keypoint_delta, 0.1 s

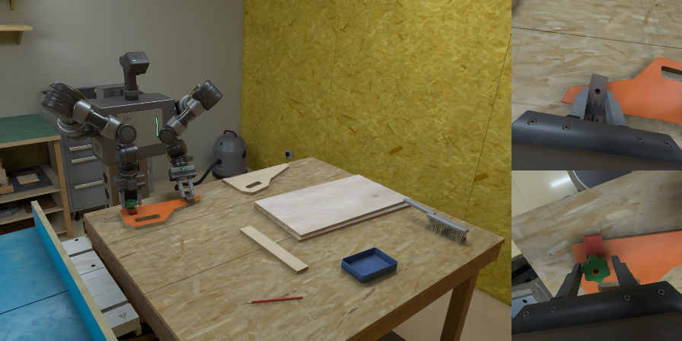R -463 756 1471, 1 100 0, 84 0 55, 54. L -261 766 1597, 30 76 -58, -89 0 -46, 30. Base. Camera 808, 1 38 93, 100 -4 0

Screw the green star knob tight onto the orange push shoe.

R501499499500498496496500501 L501505500526501514474501487 B500500500
